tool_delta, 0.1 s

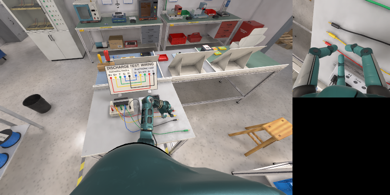R 161 720 400, 36 93 9, -93 36 -3, 25, tips 0 -20 152, 18 10 152, -18 10 152. Base. Camera 791, 0 79 61, 100 0 0

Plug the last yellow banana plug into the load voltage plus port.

R503492508514502491501t500500500i501500500m500500500 B500500500
